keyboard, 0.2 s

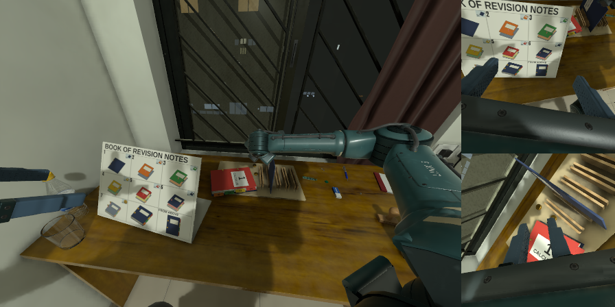R 126 362 542, 21 67 72, 70 41 -59, 27. L -304 193 190, 31 63 71, 90 5 -44, 110. Base. Camera 1307, 0 55 84, 100 0 0

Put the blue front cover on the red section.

R> d18 r14 w17 k4 q7 l4
